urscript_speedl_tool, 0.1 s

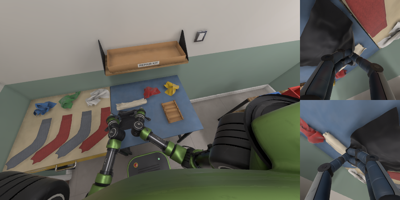R -91 795 377, -21 81 55, -41 44 -80, 0, tips 0 -8 145, 12 3 146, -12 3 147. L -258 794 331, -6 80 59, -72 -44 53, 0, tips 0 9 145, 12 -2 146, -12 -2 147. Base. Camera 1669, 0 85 53, 100 0 0

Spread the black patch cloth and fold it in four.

speedl(in_tool([0.019, 0.023, -0.009, 0.10, -0.04, -0.02]), a=5) # right
rq_move(254) # right
set_thumb([0.000, 0.000, 0.000]) # right
set_index([0.000, 0.000, 0.000]) # right
set_middle([0.000, 0.000, 0.000]) # right
speedl(in_tool([0.016, -0.015, -0.003, 0.00, 0.00, 0.00]), a=5) # left
rq_move(254) # left
set_thumb([0.000, 0.000, 0.000]) # left
set_index([0.000, 0.000, 0.000]) # left
set_middle([0.000, 0.000, 0.000]) # left
set_base([0.000, 0.000, 0.00])
